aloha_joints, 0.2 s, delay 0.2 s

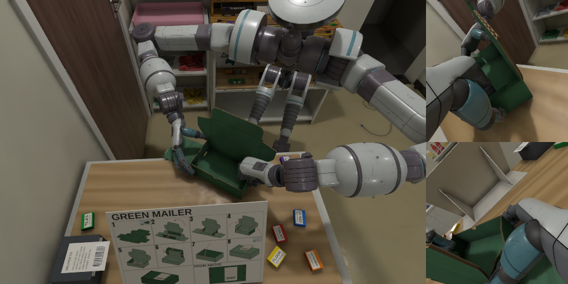R joints 73 81 -47 132 72 -18 89, 628 -170 59, 5 93 -36, 98 -11 -15, 119, tips 20 -17 149, 30 138 148, 6 140 149. L joints 134 46 -96 108 123 -55 -48, 658 26 48, -2 -9 -100, 17 98 -9, 0, tips 23 -44 152, 25 -69 153, 9 -57 78. Torso joints 239. Base. Camera 1091 73 818, -56 -24 -79, -40 91 1
[2.336, 0.799, -1.672, 1.889, 2.152, -0.965, -0.832, 0.00, 0.023, -0.044, 0.152, 0.025, -0.069, 0.153, 0.009, -0.057, 0.078, 1.271, 1.413, -0.825, 2.311, 1.248, -0.322, 1.558, 1.00, 0.020, -0.017, 0.149, 0.030, 0.138, 0.148, 0.006, 0.140, 0.149, 0.239, 0.000, 0.000, 0.000]

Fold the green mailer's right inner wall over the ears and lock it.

[2.309, 0.794, -1.694, 1.880, 2.147, -0.939, -0.855, 0.00, 0.023, -0.056, 0.148, 0.026, -0.062, 0.150, 0.009, -0.056, 0.079, 1.271, 1.403, -0.829, 2.304, 1.249, -0.330, 1.557, 1.00, 0.020, -0.015, 0.149, 0.030, 0.137, 0.149, 0.006, 0.138, 0.149, 0.240, 0.000, 0.000, 0.000]
